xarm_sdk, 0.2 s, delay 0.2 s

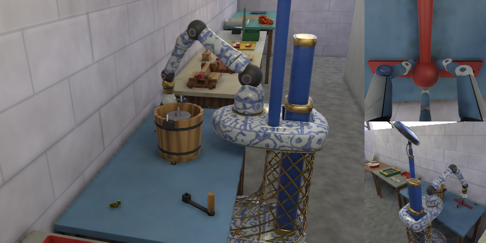R 509 -161 32, 0 0 -100, 57 82 0, 47, tips 0 -31 146, 27 16 146, -28 16 146. Base. Camera -32 1632 814, 23 -89 -40, -97 -24 -2
arm.set_servo_cartesian([509.3, -161.0, 32.2, -179.9, 0.1, 145.5])
arm.set_gripper_position(280)
arm.move_thumb(0.0, -30.8, 145.9)
arm.move_index(26.8, 16.0, 146.0)
arm.move_middle(-27.7, 16.4, 145.7)
base.move(0.0, 0.0, 0.0)

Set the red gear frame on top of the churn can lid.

arm.set_servo_cartesian([508.6, -159.9, 56.0, -179.9, 0.1, 145.4])
arm.set_gripper_position(190)
arm.move_thumb(0.0, -1.5, 131.9)
arm.move_index(-6.9, -4.1, 125.2)
arm.move_middle(6.8, -4.6, 124.9)
